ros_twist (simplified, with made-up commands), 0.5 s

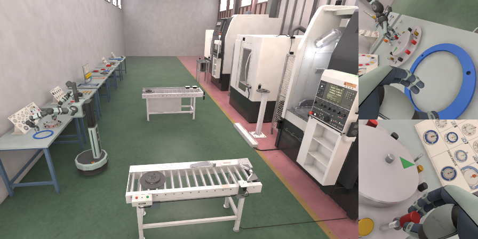R 514 -158 904, 0 0 -100, 87 50 0, 12, tips 13 27 104, 20 51 105, 4 51 105, -9 36 47. L 503 406 968, -1 -1 -100, 0 100 -1, 41, tips 13 -12 104, 20 -66 105, 5 -67 105, -8 -34 56. Base. Camera -1120 3157 2307, -12 -91 -41, -99 12 1

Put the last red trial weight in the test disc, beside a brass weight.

right_twist: {linear: {x: 0.000, y: 0.001, z: -0.041}, angular: {x: 0.00, y: 0.00, z: 0.00}}
right_gripper: {position: 0.000}
right_thumb: {thumb_x: 0.000, thumb_y: 0.000, thumb_z: 0.000}
right_index: {index_x: 0.000, index_y: 0.000, index_z: 0.000}
right_middle: {middle_x: 0.000, middle_y: 0.000, middle_z: 0.000}
right_ring: {ring_x: 0.000, ring_y: 0.000, ring_z: 0.000}
left_twist: {linear: {x: 0.000, y: 0.000, z: 0.000}, angular: {x: 0.00, y: 0.00, z: 0.00}}
left_gripper: {position: 0.042}
left_thumb: {thumb_x: 0.000, thumb_y: 0.000, thumb_z: 0.000}
left_index: {index_x: 0.000, index_y: 0.000, index_z: 0.000}
left_middle: {middle_x: 0.000, middle_y: 0.000, middle_z: 0.000}
left_ring: {ring_x: 0.000, ring_y: 0.000, ring_z: 0.000}
cmd_vel: {linear: {x: 0.000, y: 0.000}, angular: {z: 0.000}}
